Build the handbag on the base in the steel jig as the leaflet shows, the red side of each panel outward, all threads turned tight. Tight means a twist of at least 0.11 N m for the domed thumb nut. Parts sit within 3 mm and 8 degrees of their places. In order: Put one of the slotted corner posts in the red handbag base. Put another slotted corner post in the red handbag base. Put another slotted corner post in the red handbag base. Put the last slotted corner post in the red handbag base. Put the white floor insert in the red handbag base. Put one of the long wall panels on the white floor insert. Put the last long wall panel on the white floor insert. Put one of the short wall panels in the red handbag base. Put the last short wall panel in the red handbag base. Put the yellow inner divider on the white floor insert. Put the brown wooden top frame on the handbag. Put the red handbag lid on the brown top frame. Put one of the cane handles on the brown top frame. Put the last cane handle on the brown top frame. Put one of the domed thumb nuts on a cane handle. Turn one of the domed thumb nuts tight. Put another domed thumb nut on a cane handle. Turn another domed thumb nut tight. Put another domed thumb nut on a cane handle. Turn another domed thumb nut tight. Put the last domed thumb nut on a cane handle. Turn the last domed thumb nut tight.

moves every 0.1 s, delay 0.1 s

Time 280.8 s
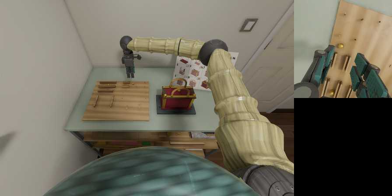C551 R470652430500600499500499400044e575578374 E490551

R500524500
R500516500
R499511500
R499507500
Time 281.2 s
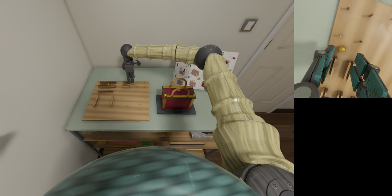C551 R469663430500600500501500400044e573583374 E490551

R500504499
hold
R500500500
hold
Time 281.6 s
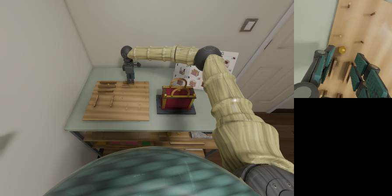C551 R469665430500600500501500400044e573584374 E490551

hold
R503505501500500501484
R506511502
R507516502
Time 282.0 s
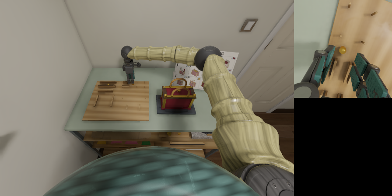C551 R470666431499600500501500400041e574585374 E490551

R505517502
R503516501
R501512500
R500506499
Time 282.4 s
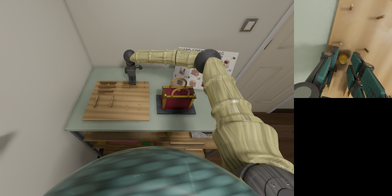C551 R472673432499600500500500400028e574588374 E490551

hold
hold
R499500500500500500472
hold
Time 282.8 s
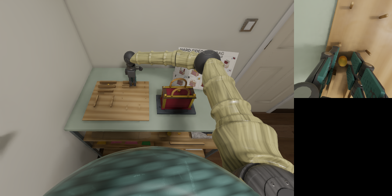C551 R472675431499600500500500400028e574589374 E490551

R500500500
hold
hold
hold
R500488500
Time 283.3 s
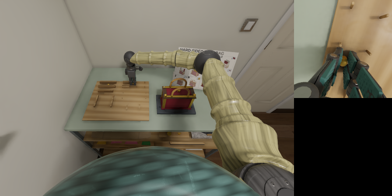C551 R472675432499600500500500400013e574589374 E490551

R500473499500499500500
R503456499500498500500
R507445497500496500500
R515439494500491500500
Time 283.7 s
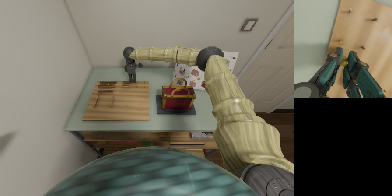C551 R473664431499600500502500400013e576583374 E490551

R524440490499485500500e529472494
R535446487499479500500e539478490
R544454483499474499500
R551464480499470499500
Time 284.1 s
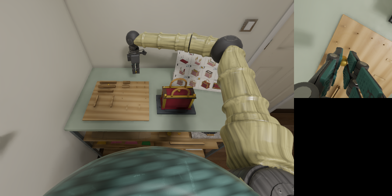C551 R483639427498600501524501403013e590571371 E490551

R555472478499467500500
R558481476499465500500
R560486476499464499500e555499472
R560490476499464499500e554502469
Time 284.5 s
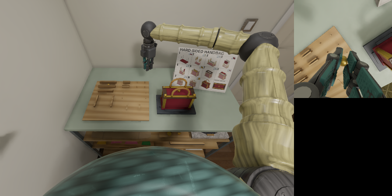C551 R506626418498600501566502425013e614564361 E490551

R560490476499464499500e552500466
R560490475499464499500e549501464
R560489475499464499500e548503461
R559490476499464499500e547504458
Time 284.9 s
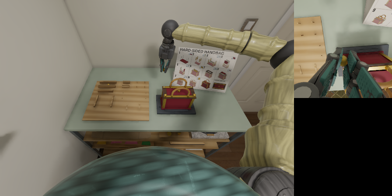C551 R533621407499600501596502471013e637565346 E490551

R559492476499465499500e544504456
R557496476499466499500e541507455
R553502478500467499500
R544515482500473499500
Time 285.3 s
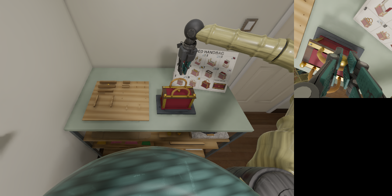C551 R558618397499600501597501523013e657567327 E490551

R533526486499480499500
R520530491499487499500
R510528495500493500500
R504521498
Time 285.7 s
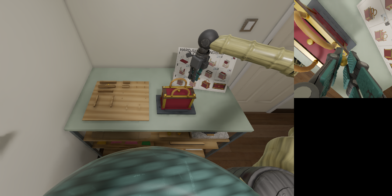C551 R573628391499600500585500553013e666571314 E490551

R501516499
R500511499
R500508499500500500500
R500505500
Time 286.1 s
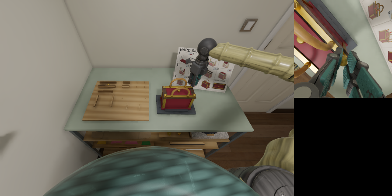C551 R575636390499600501584500555013e667573313 E490551

R499503500
hold
hold
R500500499
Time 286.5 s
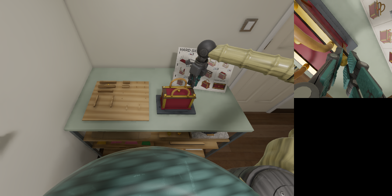C551 R575637391499600501584500555013e667574313 E490551

hold
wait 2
R499500500
R499502500
R499503499
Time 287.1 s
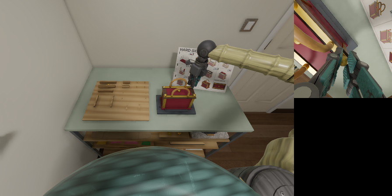C551 R575638391499600501584500555013e667574313 E490551

R500503499
R500503500
R499503500
R499503500
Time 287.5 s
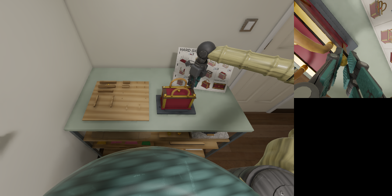C551 R575639391499600501584501555013e667574313 E490551

R499503499
R499502499
hold
hold
R500502500499521500500e500505501
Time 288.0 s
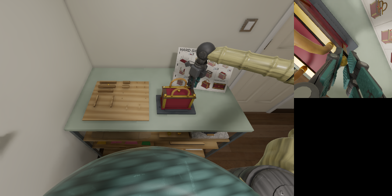C551 R575640391499600501584500555013e667574313 E490551

R500502500499542500500
R500502499500549500500
R500502499500550500500
R500502500500551500500
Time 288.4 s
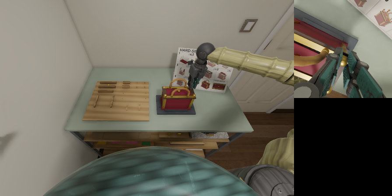C551 R575641391499600501600501509013e667575313 E490551

R499502500499550500500
R499502500499550500500e500504501
R500502499500550500500
R500502499500550500500
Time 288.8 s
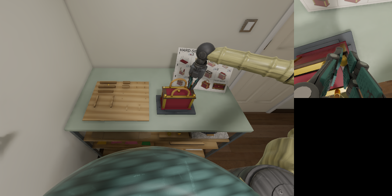C551 R575641391499600500578501437013e667575314 E490551

R500502499499551500500
R500502499499551500500
R500502499500550500500e500503500
R500502499500550499500
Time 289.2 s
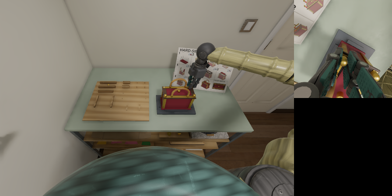C551 R575641391499600501513501401013e667575313 E490551

R500502499499551500500
R500502499499551500500
R500502499500550500500
R500502499500550500500e500504500
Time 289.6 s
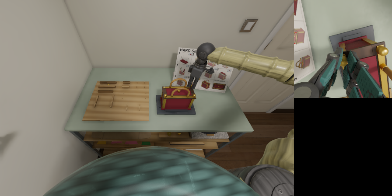C551 R575641391499600501441500419013e667575313 E490551

R500502499499550500500
R500502499499550500500
R499502499500550499500
R499502499500550499500
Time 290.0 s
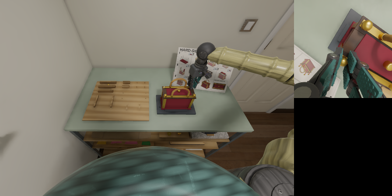C551 R575641391499600501402499482013e667575313 E490551

R500502499500551500500
R500502499500551500500e500503500
R500502499499550500500
R500502499499550500500
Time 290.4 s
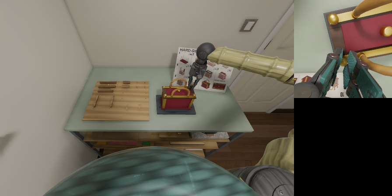C551 R575640391499600501416499555013e667575313 E490551

R499502499500550500500
R499502499500550500500e500502500
R500502499500551500500
R500502499500550500500
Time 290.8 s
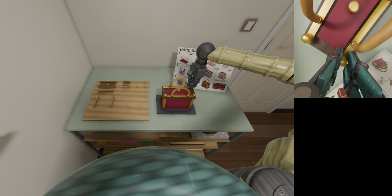C551 R575640391499600501477499597013e667574313 E490551

R500503499499545500510
R500503500499527500505
R499501500500510500500
hold
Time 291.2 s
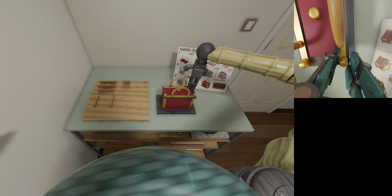C551 R575641390499600500537500593022e667574314 E490551

hold
hold
R500500500
hold
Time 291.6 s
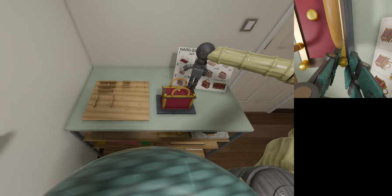C551 R575640390499600500538500592018e667574314 E490551

hold
R500494500500501500500
R502489500500498500500
R501491499500479500500
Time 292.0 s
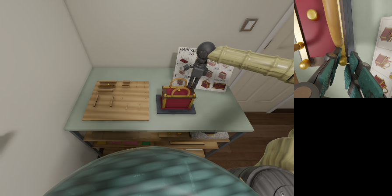C551 R575639391499600500538500592018e667574313 E490551

R500496499500460500500e501503499
R500499500500451500500e500503500
R500501500500449500500
R499500500500449500500
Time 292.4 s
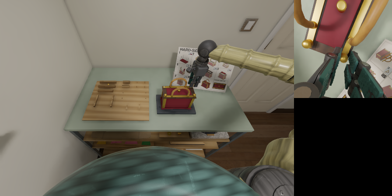C551 R576638390499600500479499598018e667574313 E490551

R499500499500450500500
R499499499501450500500e501504499
R500499500501449500500
R500500500500449500500
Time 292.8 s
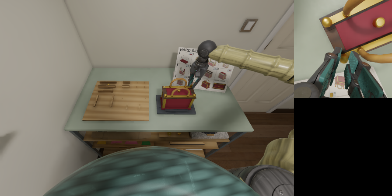C551 R575638390499600501417499556018e668575313 E490551

R499500500500449500500
R500500499500449500500
R500500499500450500500e500502500
R499499499500450500500
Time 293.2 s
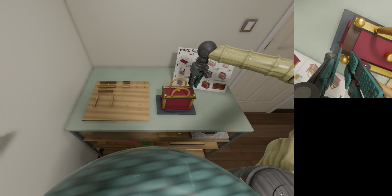C551 R576638391499600501402499481019e668574313 E490551

R500500499500449500500
R500500500500449500500
R500500499500449500500e500501500
R500500500500449500500
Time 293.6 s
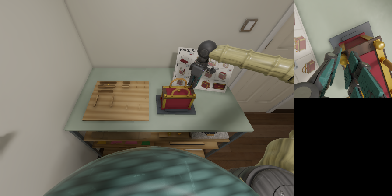C551 R575638391499600500443499418018e667574313 E490551

R499500500500450500500
R499499500500450500500e500502501
R499499499501449500500
R499500499501449500500
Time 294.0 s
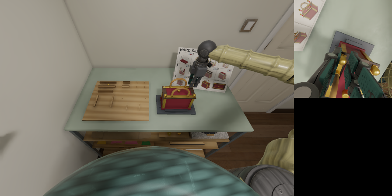C551 R576639390499600500517500401018e667575313 E490551

R499500500500449500500
R499500500500449500500
R500499500500449500500e500502500
R500499499500449500500
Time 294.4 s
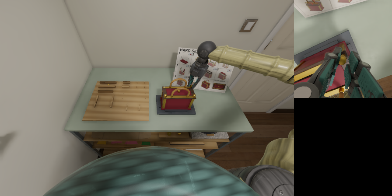C551 R575639390499600500582501442019e667574313 E490551

R500499499500450500500
R500499500500450500500
R499500500500449500500e501503500
R499500499501449500500
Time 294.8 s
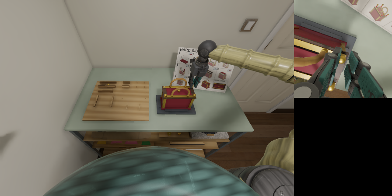C551 R576638391499600500599501516018e667574313 E490551

R499501499501454500500
R498505499500471499500
R497507500500488499500
R498505500500499500500
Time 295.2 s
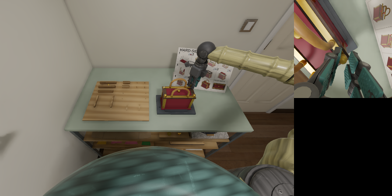C551 R575640390500600500576500565018e667575313 E490551

R499501500500508500482
R500500499500526500500
R499500500500543500500
R499500500500550500500e500501500
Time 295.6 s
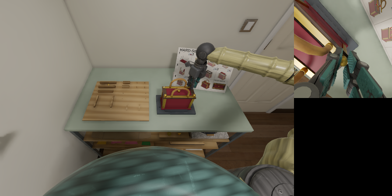C551 R575641391499600500590501543013e667575314 E490551

R499500499500551500500
R499500499500551500500
R499500500500550500500
R499500500500550500500e501504500
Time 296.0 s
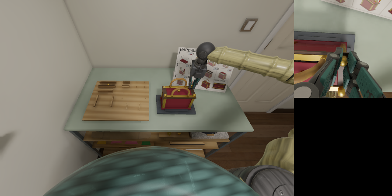C551 R575640390499600501595501468013e667574313 E490551

R499500499500551500500
R499500499500551500500
R499500499500551500500
R499500500500551500500
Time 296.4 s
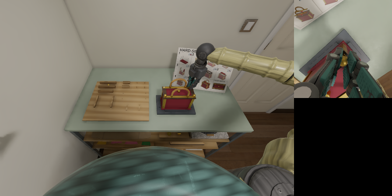C551 R575641390499600501545501411013e667576313 E490551

R499500500500550500500e500501500
R499500500500550500500
R499500499500551500500
R499500499500551500500e500501500
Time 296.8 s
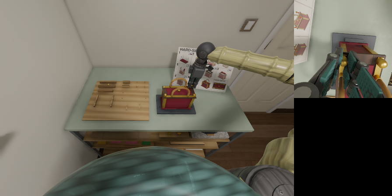C551 R575640391499600501470500405013e667575313 E490551

R499500500500551500500
R499500500500550500500
R499500500500550500500
R499500499500551500500e500502500
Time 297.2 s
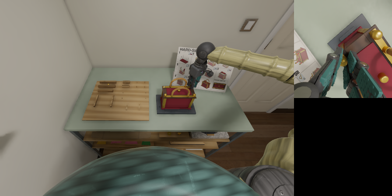C551 R575640391499600501412500453013e667574314 E490551

R499500499500551500500
R499500499500550500500
R499500500500550500500
R499500500500551500500e501503500
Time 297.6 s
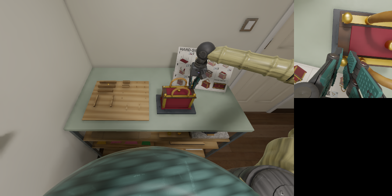C551 R575640390499600501404499528013e667574313 E490551

R499500500500551500500
R499500499500551500500
R499500499500551500500
R499500500500550500500
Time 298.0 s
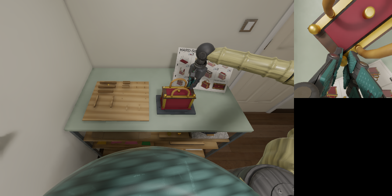C551 R575641390499600501452499588013e667575313 E490551

R499500500500550500500e501504500
R499500500500551500500
R499500499500544500510
R499500499500525500505
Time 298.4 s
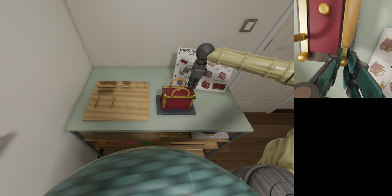C551 R575641391499600501525500597013e667576314 E490551

hold
R500499500500501500500
hold
hold
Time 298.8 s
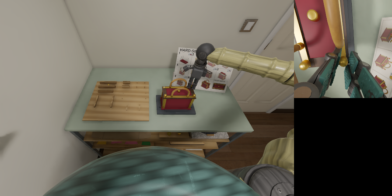C551 R575641390499600500538500592018e667576313 E490551

R501494500500501500500
R502489500500498500500
R501491500500479500500
R500497500500460500500
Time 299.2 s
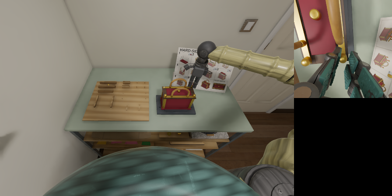C551 R575638391499600501533500594018e667575313 E490551

R499500500500451500500e500501500
R499500499500449500500
R500499499500449500500
R500499500500450500500
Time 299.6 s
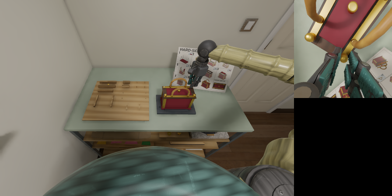C551 R575638390499600500461499592018e667574313 E490551

R499500500500450500500
R499500500500449500500
R499500499500449500500
R499499499500449500500
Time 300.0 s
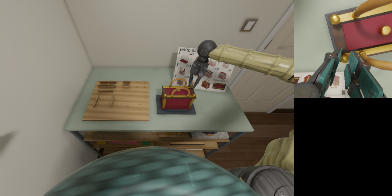C551 R576638390499600500408499538018e667573313 E490551

R499499500500449500500
R500499500500449500500
R500500500500450500500e502510499
R500500500500449501500
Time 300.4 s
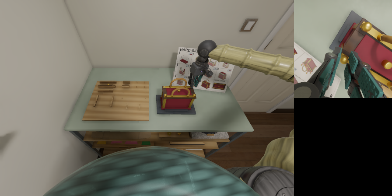C551 R576637391499600500407500463018e667572313 E490551

R500501499500449501500
R499499500501449500500
R499499499500449500500
R499499499500449500500e500502500
